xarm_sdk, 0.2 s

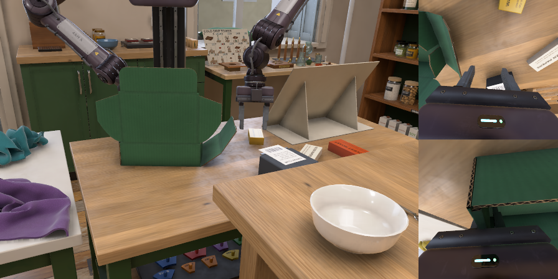R 423 -83 24, 49 1 -87, -2 100 0, 20. L 403 311 110, 25 0 -97, -2 100 -1, 61. Base. Camera 1432 162 484, -92 1 -38, 0 100 3
right.set_servo_cartesian([422.9, -83.3, 23.6, 179.9, 29.1, -178.6])
right.set_gripper_position(155)
left.set_servo_cartesian([402.7, 311.2, 109.6, -179.6, 14.6, -178.7])
left.set_gripper_position(470)
base.move(0.0, 0.0, 0.0)

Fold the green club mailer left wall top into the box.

right.set_servo_cartesian([424.0, -86.0, 14.0, 180.2, 30.7, -178.6])
left.set_servo_cartesian([402.5, 310.3, 108.4, -180.1, 14.9, -178.6])
base.move(-0.1, 0.0, 0.0)
